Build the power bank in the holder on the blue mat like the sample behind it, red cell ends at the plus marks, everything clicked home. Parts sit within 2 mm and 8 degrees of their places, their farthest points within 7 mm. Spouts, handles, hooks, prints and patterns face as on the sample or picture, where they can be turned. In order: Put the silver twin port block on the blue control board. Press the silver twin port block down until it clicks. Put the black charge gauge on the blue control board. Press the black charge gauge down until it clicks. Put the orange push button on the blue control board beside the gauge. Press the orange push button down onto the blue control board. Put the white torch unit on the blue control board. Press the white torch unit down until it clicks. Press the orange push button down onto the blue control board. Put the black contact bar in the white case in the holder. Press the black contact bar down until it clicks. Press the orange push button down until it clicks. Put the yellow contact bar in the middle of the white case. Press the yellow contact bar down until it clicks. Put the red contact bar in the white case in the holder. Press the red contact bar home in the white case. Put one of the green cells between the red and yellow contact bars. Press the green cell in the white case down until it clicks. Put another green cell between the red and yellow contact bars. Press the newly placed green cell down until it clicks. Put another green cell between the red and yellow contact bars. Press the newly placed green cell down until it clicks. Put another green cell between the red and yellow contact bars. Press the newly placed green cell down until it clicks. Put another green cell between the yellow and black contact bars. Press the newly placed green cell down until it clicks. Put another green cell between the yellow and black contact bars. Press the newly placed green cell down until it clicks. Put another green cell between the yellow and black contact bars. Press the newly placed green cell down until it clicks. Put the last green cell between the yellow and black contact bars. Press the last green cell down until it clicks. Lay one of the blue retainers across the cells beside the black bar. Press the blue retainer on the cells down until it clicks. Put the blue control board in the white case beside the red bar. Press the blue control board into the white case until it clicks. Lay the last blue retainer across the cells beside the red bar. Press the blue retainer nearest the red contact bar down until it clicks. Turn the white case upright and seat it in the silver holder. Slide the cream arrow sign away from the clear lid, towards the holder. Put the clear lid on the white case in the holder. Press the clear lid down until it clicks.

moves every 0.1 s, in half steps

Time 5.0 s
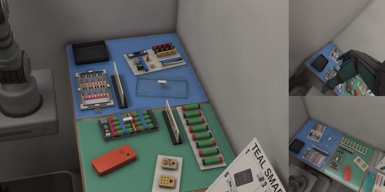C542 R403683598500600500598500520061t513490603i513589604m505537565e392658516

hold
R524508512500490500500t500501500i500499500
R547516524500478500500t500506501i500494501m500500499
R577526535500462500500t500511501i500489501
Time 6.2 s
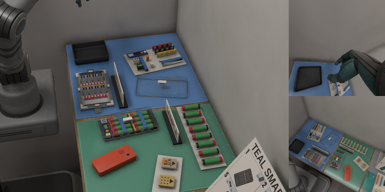C542 R446702602500600500546500589021t513515605i513562605m505536562e403662507

R604550465500430500500t500504500e600542478
R605550467500430500500t500503500e614556485
R605552467499430498500t500507499i500493499m500500498
R604552465499430498500t500502500i500499500m499500500
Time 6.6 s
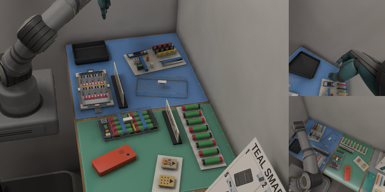C542 R464711596499600500503500600013t513521604i513556605m506536561e423672503

R600552466499432498500
R584550473499442498500
R561546480499456498500t500499500
R534532488499476498500
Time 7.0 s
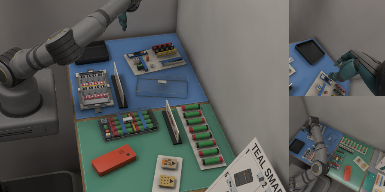C542 R478720592500600500471500596014t513521605i513558605m505536562e440685507

R515518494
R503508497
R500504500
R500502500500500500500
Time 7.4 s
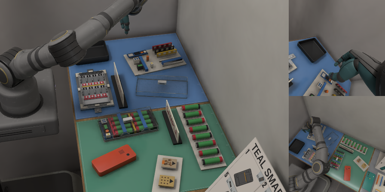C542 R480722591500600500467500594014t513520604i513558605m505536562e441687508

hold
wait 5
R498498499
hold
hold
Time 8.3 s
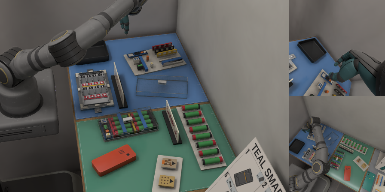C542 R479723591500600500467500594014t513520604i513558605m505536562e441686508

hold
R508518500
R516540499
R527564500
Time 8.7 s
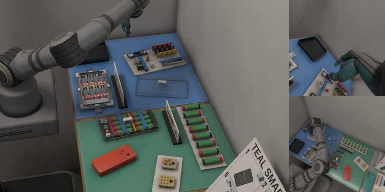C542 R481727591500600500467500594014t513520604i513558605m505536562e442688508

R535580500500498500500
R539590499
R537590499
R527578500
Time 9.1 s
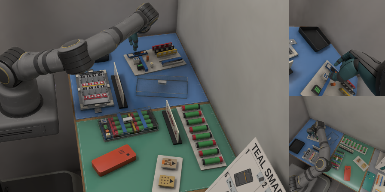C542 R488743591500600500466500594014t513520604i513558605m505536562e447695509

R519562501
R508540500
R504522499
hold
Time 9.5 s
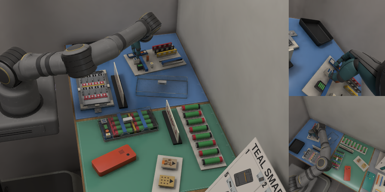C542 R489750591500600500466500594014t513520604i513558605m505536562e449699510

R499504498
hold
hold
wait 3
R502512501
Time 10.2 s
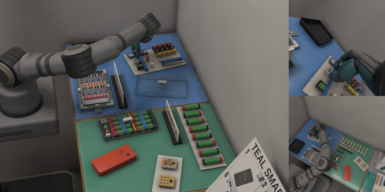C542 R489751591500600500466500594014t513520604i513558605m505536562e449699510

R504522501
R504528501
R502524499t500503500i499498500
R500518500t500509500i500492500
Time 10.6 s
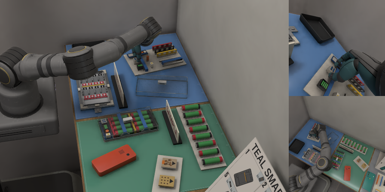C542 R490755591500600500466500594014t513521604i513558605m505536562e449701510

R500510500t500503500i500496500
R500504500t500506499i500494499m500500499
Rt500501499i500498499m500501500
Rt500506499i500494499m500500499
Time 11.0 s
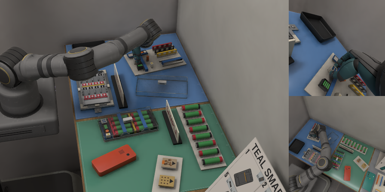C542 R490757591500600500466500594006t513526604i513553605m505536562e450702510

Rt501507498i501493498m500500497
hold
Rm500500497
Rm500500497
R500496500
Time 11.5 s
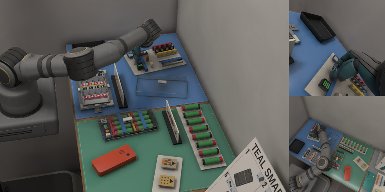C542 R490757591500600500466500594005t513526604i513552605m505537558e450702510

R500478500
R497458503500498500500t500506499m500500498
R487450525500496500500
R474458547500494500500
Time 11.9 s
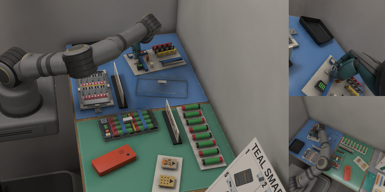C542 R489751593500600500465500594006t513526604i513552605m505537555e449699511

R471482557500492500500
R474504547
R485514527501496502500
R495514510
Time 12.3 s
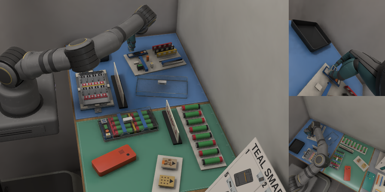C542 R485750601500600500462500592006t513526604i513552605m505537555e450698516

hold
R499504498
hold
hold
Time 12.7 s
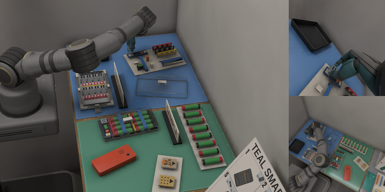C542 R484751602499600500461500592006t513526604i513552605m505537555e451699516

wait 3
R502508501
R502516501498502499500
R502520501
R500516500
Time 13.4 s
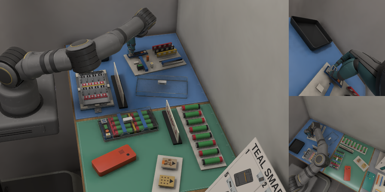C542 R485753602500600499462501592006t513526604i513552605m505537555e451700517

R500512500
R500508500
R499506498
R499506498t500505499i500496499m500501499
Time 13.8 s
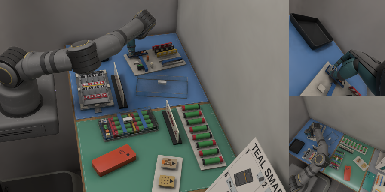C542 R485755602500600499462501593006t513526604i513552605m505537555e451700517

Rt500502500i500499500m500500499
Rt500499500i500501500m500499500
Rt500499500i500501500m500499501
Rt500498500i500502500
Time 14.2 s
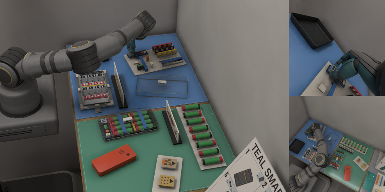C542 R485756602500600499462501593008t513525605i513554605m505536555e451701517

Rt500497500i500502500
Rt500496500i500503500
Ri500503500m500500502
Rm500499503
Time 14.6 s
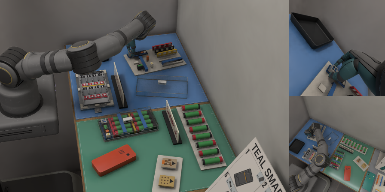C542 R485756602500600499462501593013t512521605i513556605m505536556e451701517

Rm500500505
Ri500501500
R502498499m500501503
R502496499
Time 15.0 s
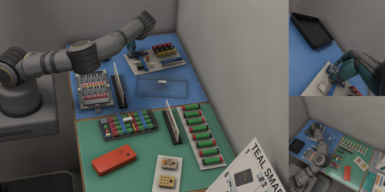C542 R485756602500600499462501593014t512521605i513558605m505536561e451701517

Rm500500502
R499496498m500500502
R499488498
R499478502
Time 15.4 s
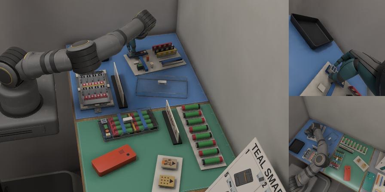C542 R485754602500600499462501593014t512520605i513558605m505536563e451700517

R493478519
R489484533502500499500
R490492530
hold
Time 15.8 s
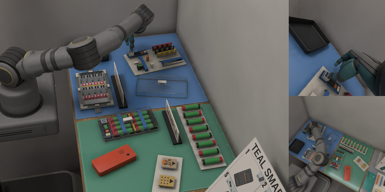C542 R483752607500600500462501593014t512520605i513558605m505536563e451699519

hold
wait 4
R501504498
R501510498
R501518498
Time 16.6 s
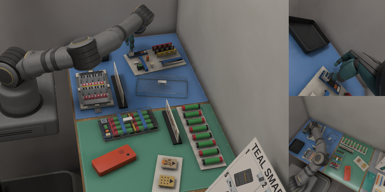C542 R483753607500600500462500593014t512520605i513558605m505536563e452699519

R500522500
R500524500
R500526500
R502526499
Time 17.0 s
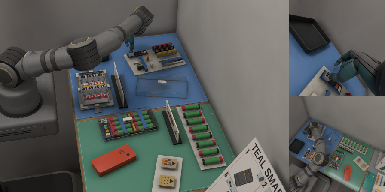C542 R483753607501600499462501593014t512520604i513558605m505536563e452700520

hold
Rt502500500
Rt502500501
hold
R502520499
R502498499t502500501
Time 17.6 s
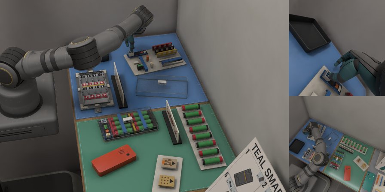C542 R483754607501600498462502593014t512521604i513558605m505536563e452699520

R504476493
R518464461505502503500t501503499i500496499m500501499
R531464422502504501500t499500500i500499500m500501500
R541480394
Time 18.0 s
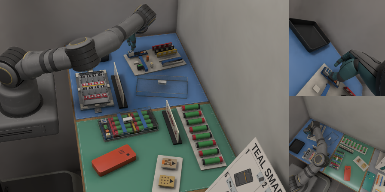C542 R486749601500600500463500593012t513522604i513556605m505537562e450698516

R544492389500504500500
R538508405500504500500
R527518431
R516520462500502500500
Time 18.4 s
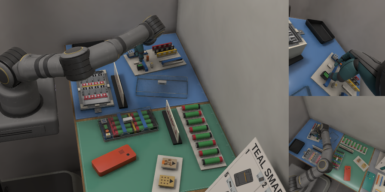C542 R493749583500600500465500594014t512521605i513557605m505537562e447700506

R506514484
R501510496
R500506500
hold
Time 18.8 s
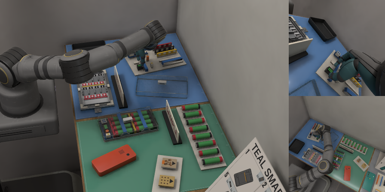C542 R494752581500600500466500594014t512521605i513557605m505537562e447701505

hold
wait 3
R500508500
R498516501
R498522501e501498504
